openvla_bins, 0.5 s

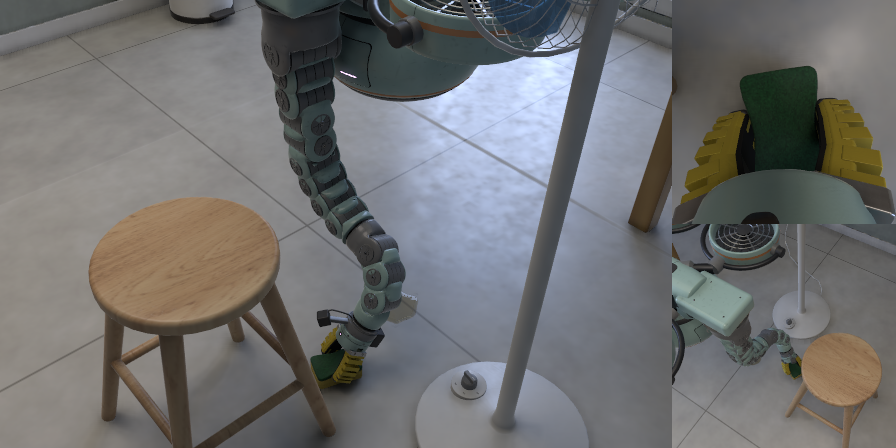R -1 284 1475, -48 76 44, -32 -62 72, 51. Camera 1204, -1 -76 -65

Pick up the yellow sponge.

137 104 137 128 73 80 139
